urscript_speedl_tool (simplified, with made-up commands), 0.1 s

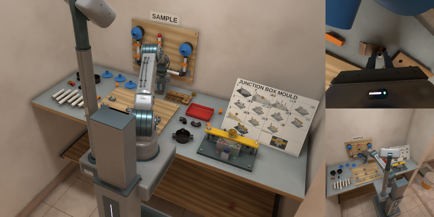R 26 994 1592, 1 100 -1, 97 -1 23, 23. Base. Camera 1868, 2 58 81, 100 -4 0

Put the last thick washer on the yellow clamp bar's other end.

speedl(in_tool([-0.018, 0.015, -0.100, 0.00, 0.00, 0.00]), a=5)
rq_move(223)
set_base([0.000, 0.000, 0.00])
